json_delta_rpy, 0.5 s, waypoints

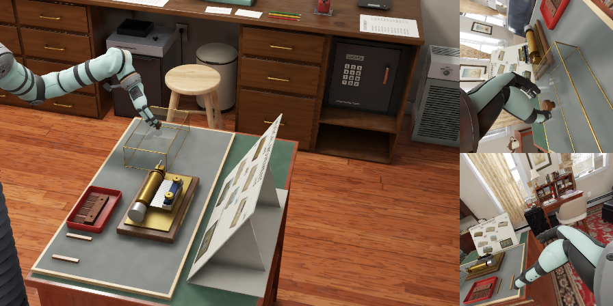R 409 -136 1080, -5 91 -41, 100 0 -10, 81, tips 13 -10 103, 18 89 104, 3 90 105. L 262 616 926, 31 41 -86, -80 60 0, 40, tips 13 -14 104, 18 -66 106, 3 -66 105. Base. Camera 1328 -485 1894, -46 67 -58, 81 59 4

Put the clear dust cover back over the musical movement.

{"right": {"position": {"x": 0.4, "y": 0.3, "z": 0.0}, "rotation": {"roll": 0.0, "pitch": 0.1, "yaw": 0.0}}, "left": {"position": {"x": 7.9, "y": 10.1, "z": -20.4}, "rotation": {"roll": 0.1, "pitch": 0.0, "yaw": 0.1}, "thumb": {"thumb_x": 0.1, "thumb_y": 0.0, "thumb_z": -0.1}, "index": {"index_x": 0.0, "index_y": -0.1, "index_z": 0.0}}}
